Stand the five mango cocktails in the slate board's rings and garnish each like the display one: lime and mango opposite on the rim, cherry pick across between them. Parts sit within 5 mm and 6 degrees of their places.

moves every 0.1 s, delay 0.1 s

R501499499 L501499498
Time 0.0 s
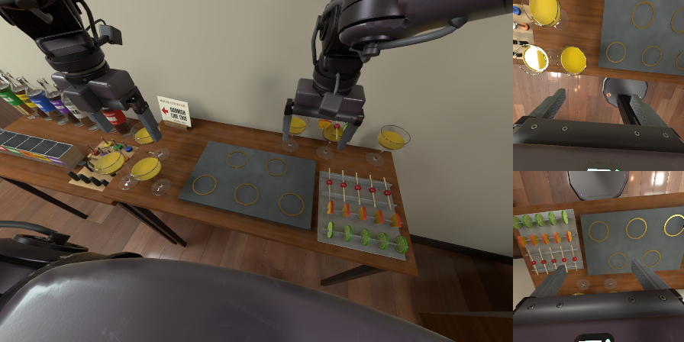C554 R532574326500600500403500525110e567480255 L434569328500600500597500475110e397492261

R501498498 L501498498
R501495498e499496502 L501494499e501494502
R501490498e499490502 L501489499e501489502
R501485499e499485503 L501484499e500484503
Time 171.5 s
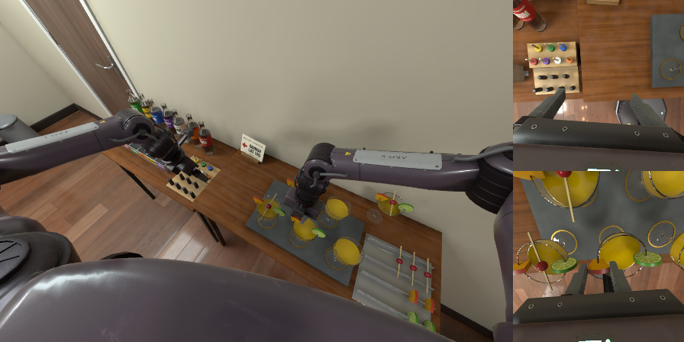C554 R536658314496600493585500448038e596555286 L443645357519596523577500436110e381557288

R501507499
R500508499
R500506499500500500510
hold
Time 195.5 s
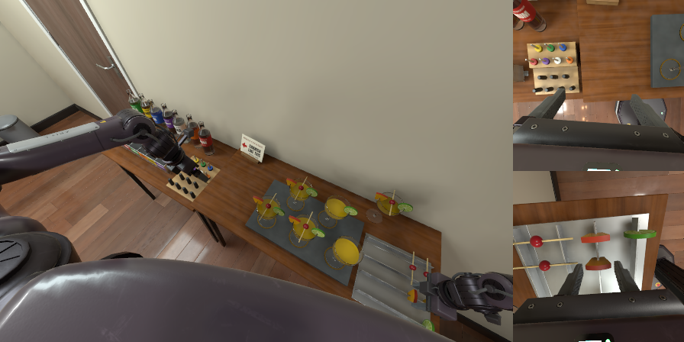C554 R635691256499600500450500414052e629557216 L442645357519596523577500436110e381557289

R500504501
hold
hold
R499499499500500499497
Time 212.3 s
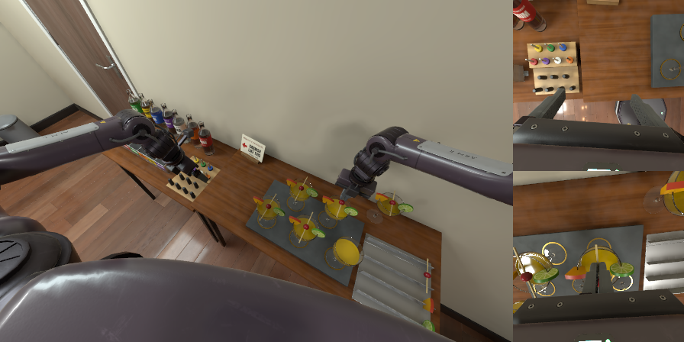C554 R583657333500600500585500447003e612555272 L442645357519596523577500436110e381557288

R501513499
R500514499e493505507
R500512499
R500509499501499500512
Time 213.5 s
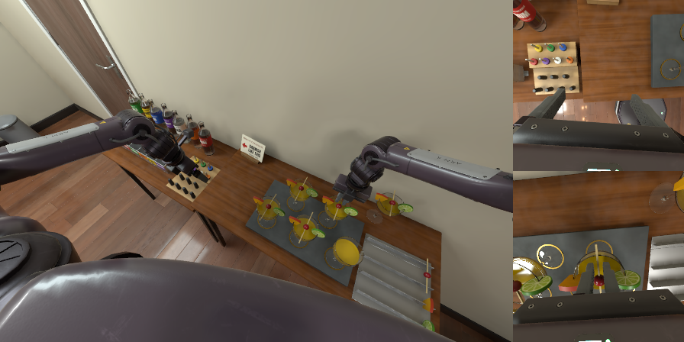C554 R583665333500600500585500448015e610558274 L442646357519596523577500436110e381557288

R505471491500503500500
R509474484500506500500
R517484470500512500500
R524493457500517500500
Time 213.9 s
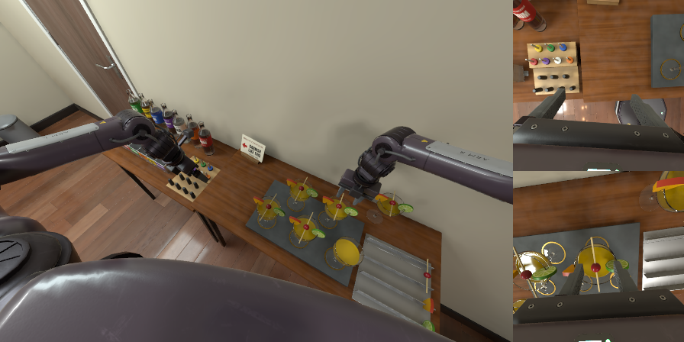C554 R584655330500600500583500445050e615553269 L442646357519596523577500436110e381557288

R527497452500520500500
R528498451500522500500
R528500451500520500500
R527502451499519500500
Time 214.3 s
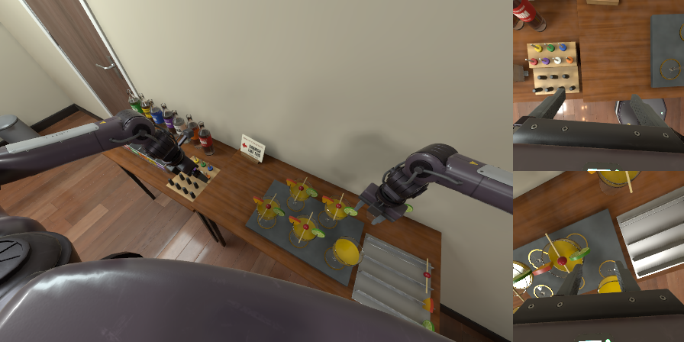C554 R595652310500600501563500422055e625552249 L442645357519596523577500436110e381557288

R526507453499519500500
R526512454500519500500
R525518454500520501500
R525521455500521500500
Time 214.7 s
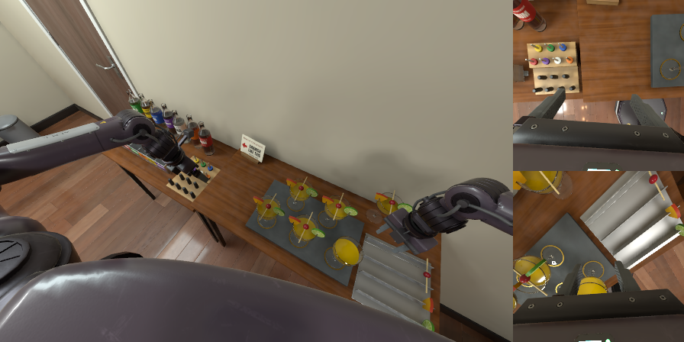C554 R607655290500600500537500407055e630552227 L442646357519596523577500436110e381557289

R525523456500521500500
R524523457500520500500
R524523457500520500500
R524524457500520500500
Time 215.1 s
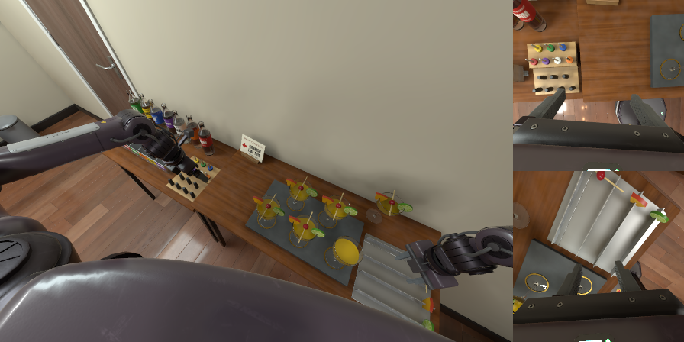C554 R617665271500600500507500400055e628551211 L442645357519596523577500436110e381557289

R524524457500520500500
R524523457500520500500e495498484
R524523457500520500500e496499487
R523522458500519500500
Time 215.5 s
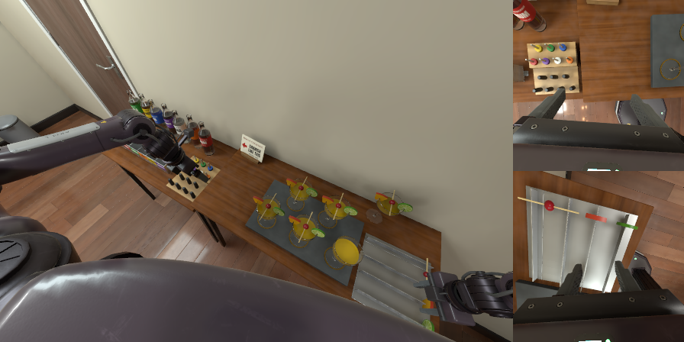C554 R628675252500600500476500403055e626549202 L442645357519596523577500436110e381557289

R519518465500516500500
R514514474500512499500
R508508485500507499500
R503504492500504500500
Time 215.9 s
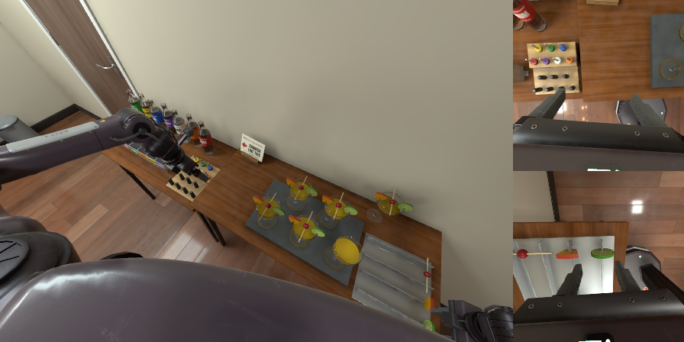C554 R636683237500600500453500412055e626548201 L442645357519596523577500436110e381557289

hold
hold
hold
R500499499
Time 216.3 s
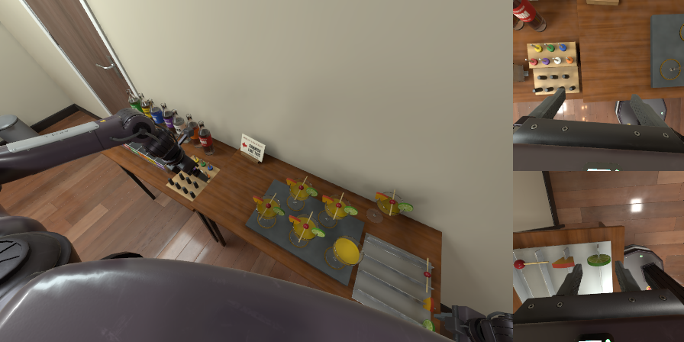C554 R637684235500600500450500414055e626548201 L442645357519596523577500436110e381557289

R500500499
R499504499
R498509499501500499500
R499515500
R499518500
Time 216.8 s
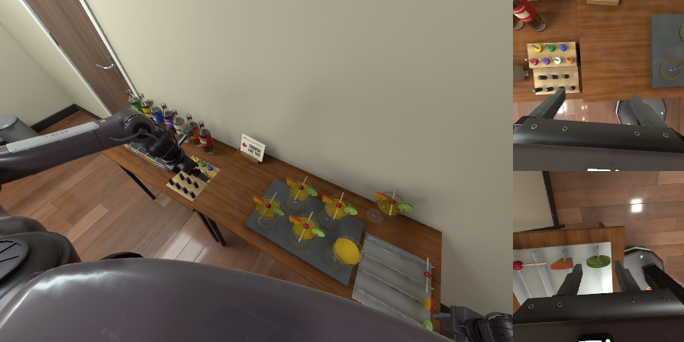C554 R637686235500600500450500414055e626549202 L442645357519596523577500436110e381557289

R499517499
R499513499
R499507499
R500502499500500500500
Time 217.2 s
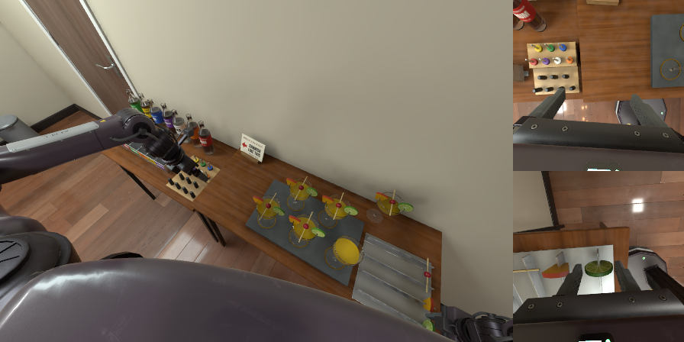C554 R637694234500600500450501413055e628553209 L442645357519596523577500436110e381557289

hold
R499499499500500500497
R499499500500500500496
hold
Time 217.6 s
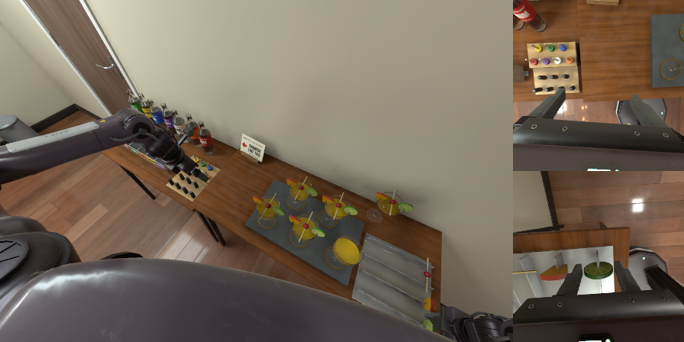C554 R637695235500600500450500413055e628554210 L442645357519596523577500436110e381557289

hold
hold
R500499499500500500497
hold
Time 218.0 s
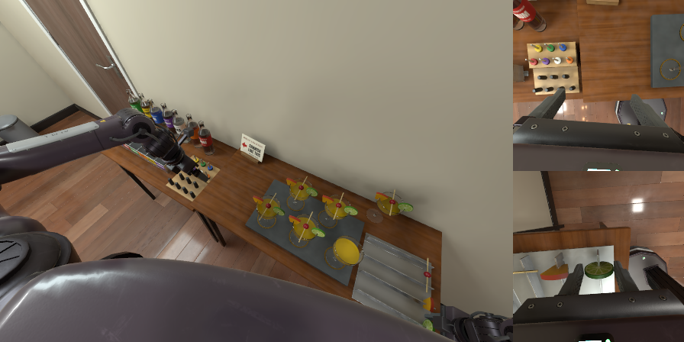C554 R637695235500600500450500413048e628554210 L442645357519596523577500436110e381557289

R499499499500500500497
hold
hold
hold
hold
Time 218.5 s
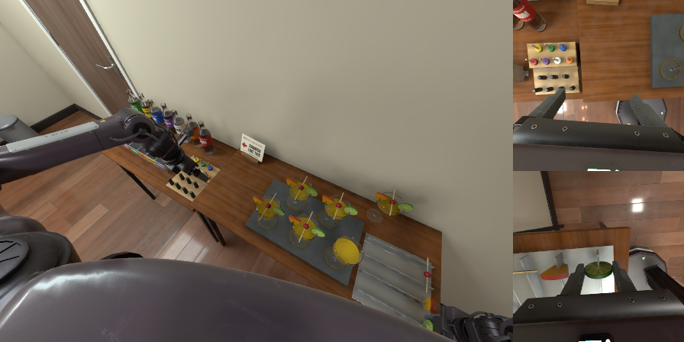C554 R637694235500600500450500413047e628554210 L442645357519596523577500436110e381557289

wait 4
R499488500
R498476501500499500500
R492469505501494500500e495484478
R485467511500487500500e495484482 Le501499502
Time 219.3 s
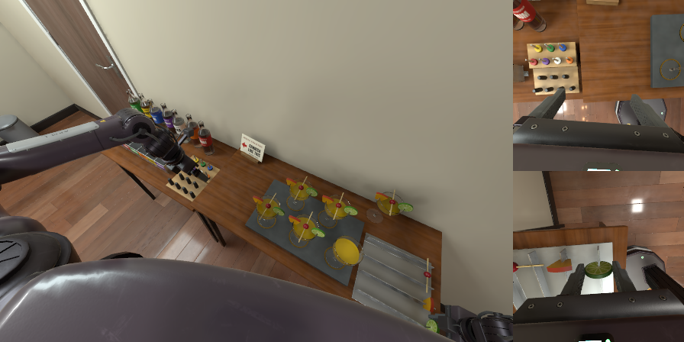C554 R636688235500600500451500413046e627551205 L442645357519596523577500436110e381557289

R477469520500480499500
R470472526500474500500
R468474530500471500500
R467475530500470500500
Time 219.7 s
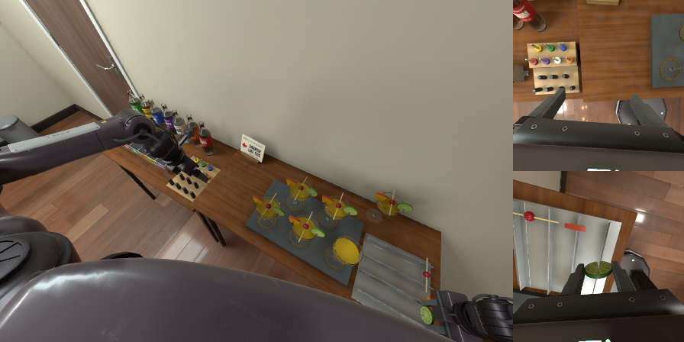C554 R626675245500600501482501402046e625546199 L442645358519596523577500436110e381557290

R467474529500470500500
R467474529500471500500
R467476529500471500500
R466479530500470500500
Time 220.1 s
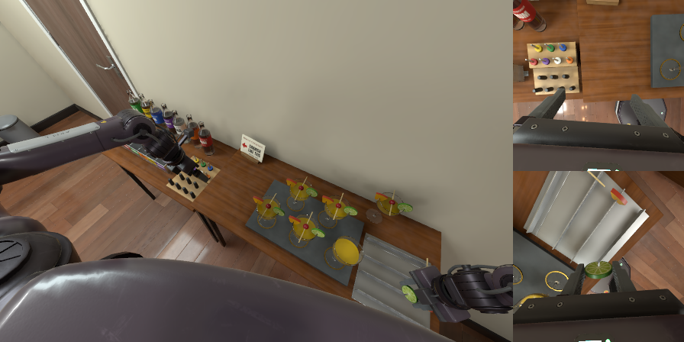C554 R614666257500600501522501402046e626547201 L442645357519596523577500436110e381557289

R465483532500470500500
R464487533500470500500
R464492532500470500500
R466496530500473500500
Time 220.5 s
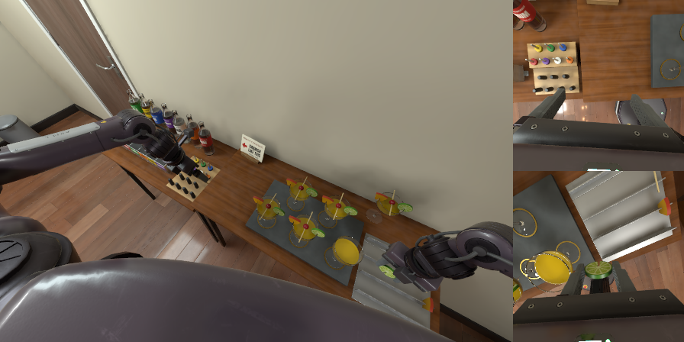C554 R597657273500600501568500426046e629552213 L442645357519596523577500436110e381557289

R474499522500480500500
R484500513500488500500
R493500505500494500500
hold
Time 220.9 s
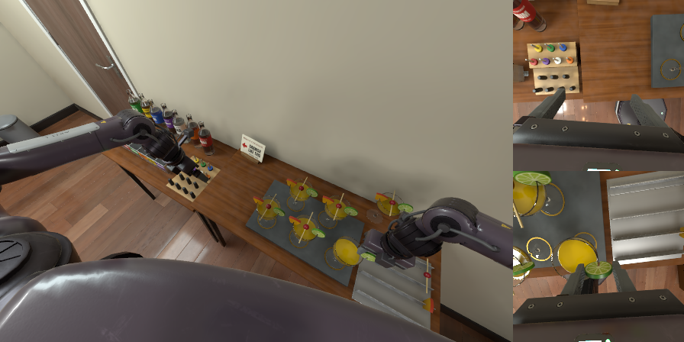C554 R587657282500600500585500447046e629558227 L443646357519596523577500436110e381557288

R500499499
hold
R500500500
R500503500
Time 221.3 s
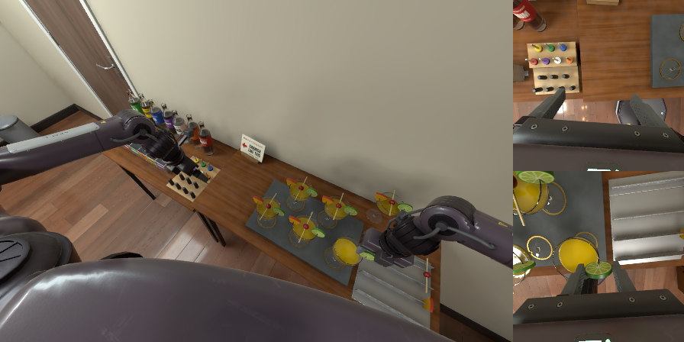C554 R587657282500600500585500448046e629558229 L442645357519596523577500436110e381557289

R500505500e499499507
R500507499
R500508499
R500510498
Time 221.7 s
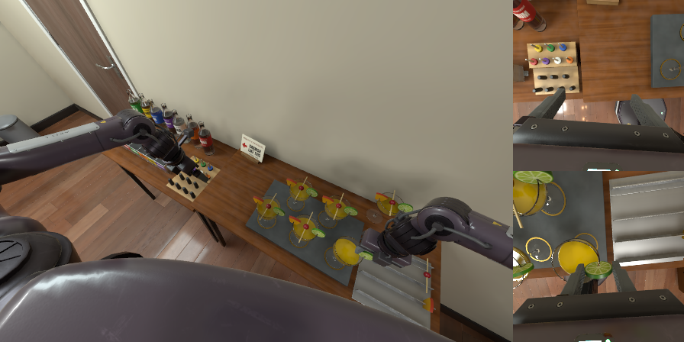C554 R587660283500600500585500447046e629558230 L442645357519596523577500436110e381557289

R501510498
R501509499
R500507498500500500509
hold
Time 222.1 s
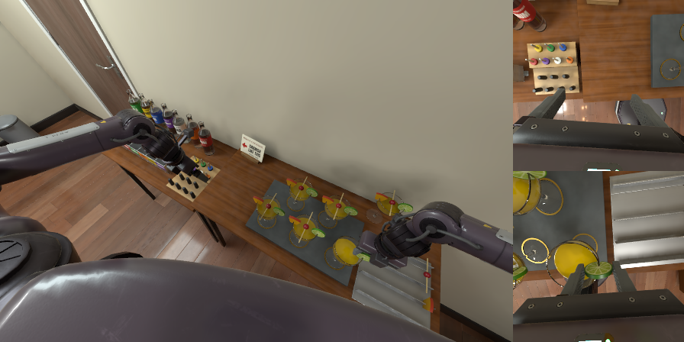C554 R587663282500600500585500447047e629559231 L442645357519596523577500436110e381557289

R501501499
hold
hold
hold
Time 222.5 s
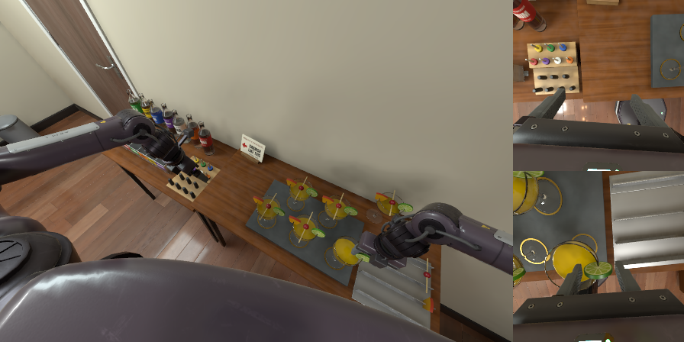C554 R588665282500600500585500447055e629559231 L442645357519596523577500436110e381557289

R499497499
R499487499
R501476498500501500497
R507473495500504500500
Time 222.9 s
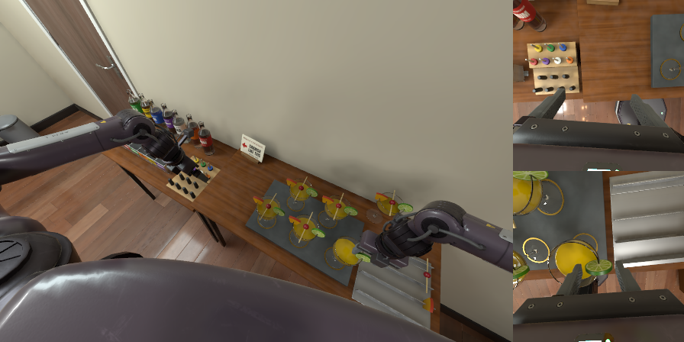C554 R587661282500600500585500447055e629559230 L442645357519596523577500436110e381557289

R514475491500509500500
R527483484500518500500
R539492478500525500500
R543499475500526500500
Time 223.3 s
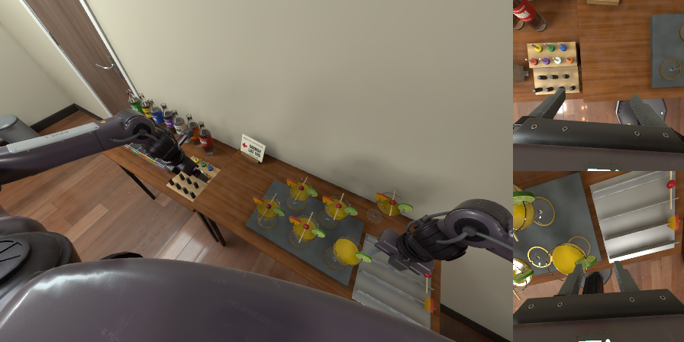C554 R596652277500600500572500431052e630554220 L443645357519596523577500436110e381557289

R541503476500524500500
R537511479500524501500
R534520481500525500500
R533527481500527500500
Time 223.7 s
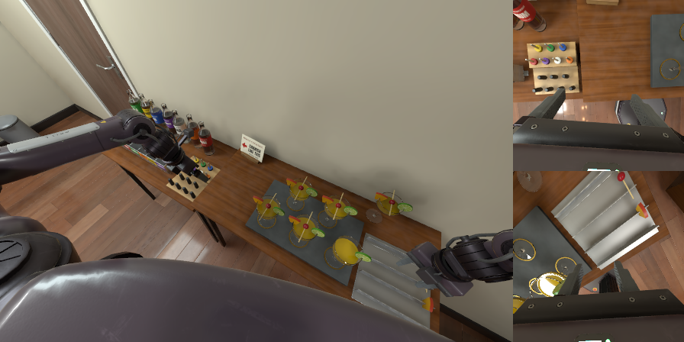C554 R613655268500600500541501409052e627549206 L442645357519596523577500436110e381557289

R534531481500530500500
R534533480500530500500
R534533480500529500500
R534533480500529500500
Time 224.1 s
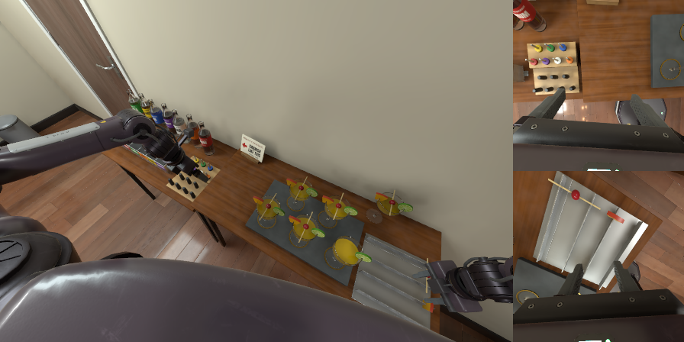C554 R628669259499600500498500400052e627548204 L442645357519596523577500436110e381557289

R533533480500528499500
R530530483500525499500
R525525486500522500500
R516516490500514500500
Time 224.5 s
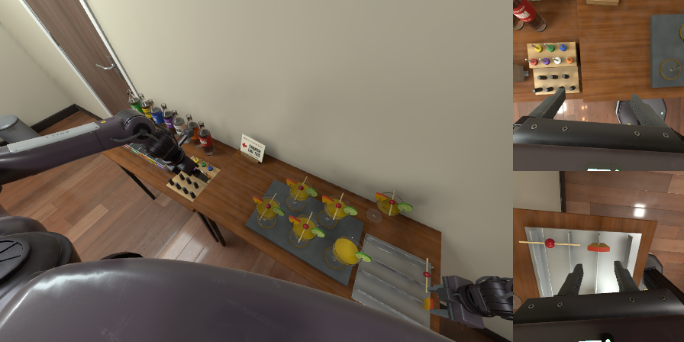C554 R641682252500600500462500407052e628552209 L442645357519596523577500436110e381557289

R508507494500507499500
R502501497
hold
R499499499501500500500
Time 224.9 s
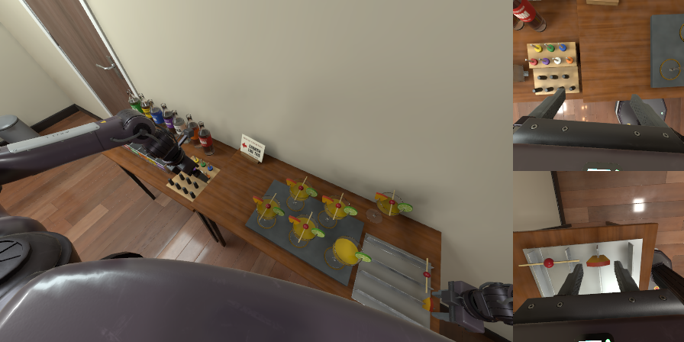C554 R646687249500600500450500414052e628554211 L442645357519596523577500436110e381557289

hold
R499499500500500500500
hold
hold
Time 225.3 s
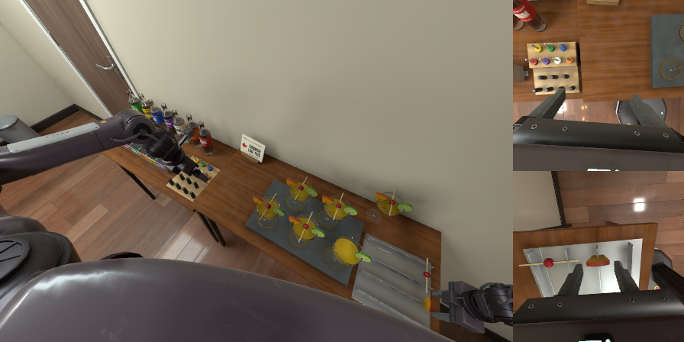C554 R646687250500600500449500414052e628554211 L442645357519596523577500436110e381557289

R499503500
R499507500
R499510500
R499512500
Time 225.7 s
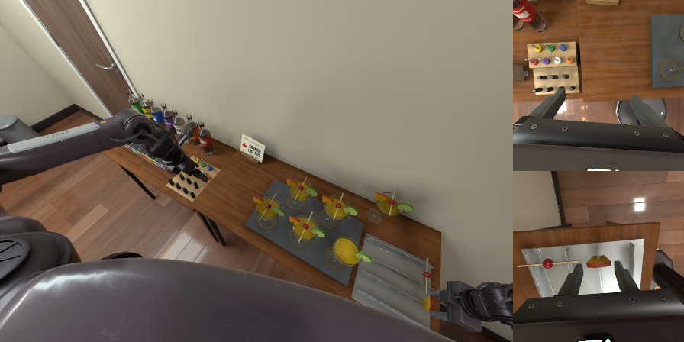C554 R646689250500600500449500414052e628555213 L442645357519596523577500436110e381557289

R500511499
R499508499
R499504498
hold
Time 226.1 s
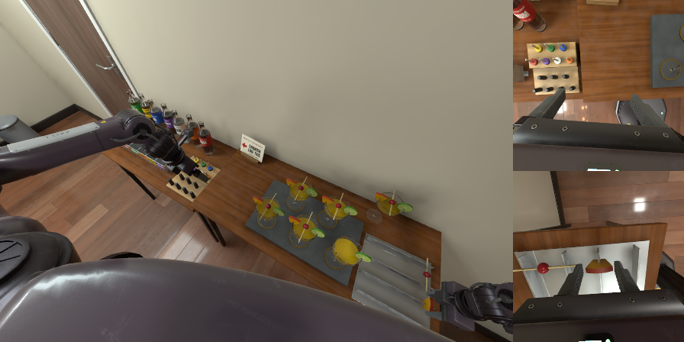C554 R646693250500600500450500414052e628558215 L442645357519596523577500436110e381557289

hold
R499499499500500500497
R500499500500500500496
hold
hold
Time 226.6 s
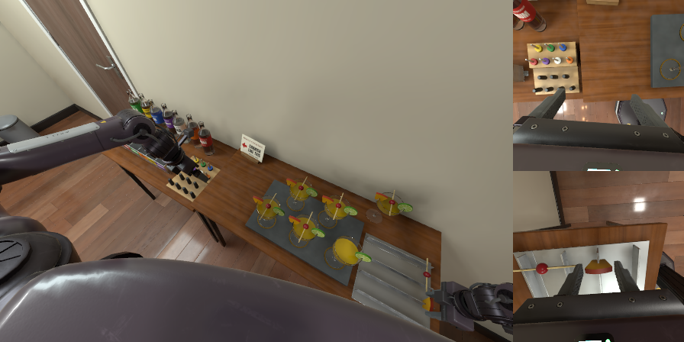C554 R646693250500600500450500414052e628558216 L442645357519596523577500436110e381557289

R499500499500500499497
hold
R499499499500500500497
hold
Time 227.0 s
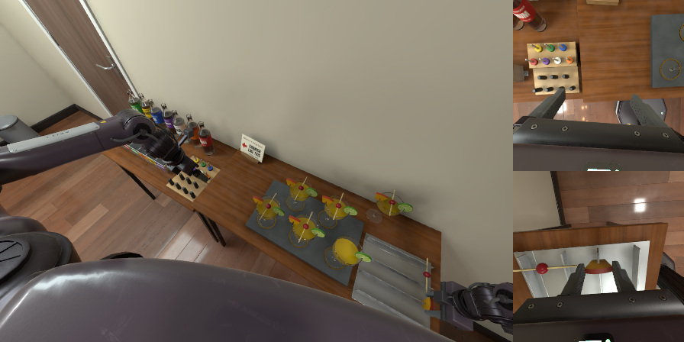C554 R646694250500600500450500414044e628559216 L442645357519596523577500436110e381557289

hold
hold
R499499499500500500497
R499499499500500500496
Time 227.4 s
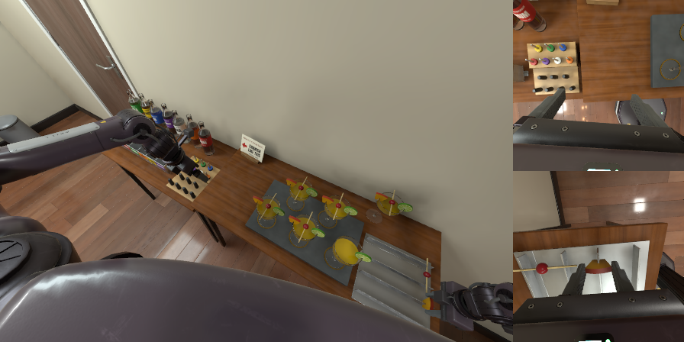C554 R646693250500600500450500414042e628558216 L442645357519596523577500436110e381557289

R499500499500500500509
R500500499500500500497
hold
hold
R499500499500500500496
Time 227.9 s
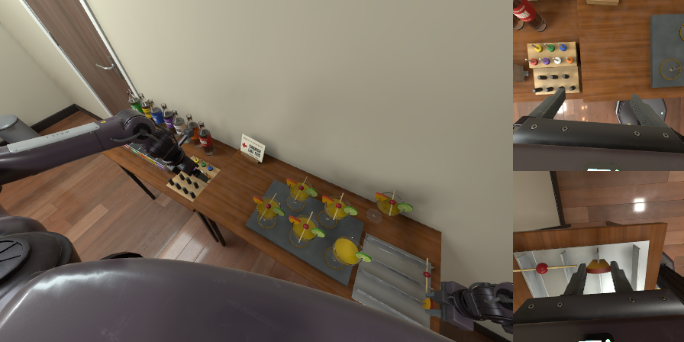C554 R646693250500600500450500414040e628559216 L442645357519596523577500436110e381557289

R499499499500500500509
R499499499500500500497
hold
hold
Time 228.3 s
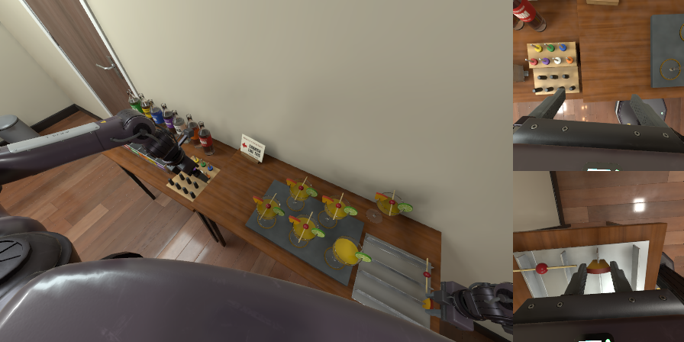C554 R646693250500600500450500414040e628558216 L442645357519596523577500436110e381557289

R499487499500500500509
R498475501500499500500
R491470506500494500500
R481470513500489500497
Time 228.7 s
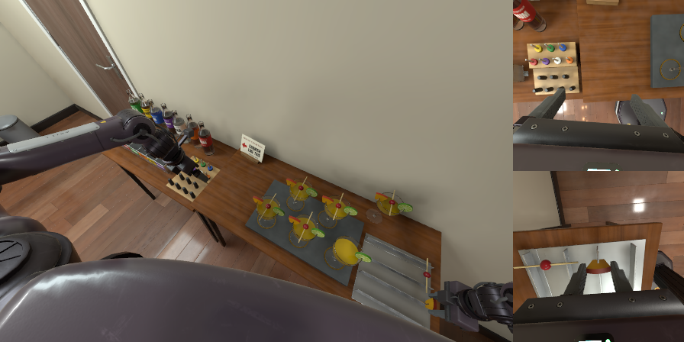C554 R645688250500600500450500413039e628555212 L442645357519596523577500436110e381557289

R472472521500483500500
R465475526500479500500
R463476529500478500509
R463476528500478500500
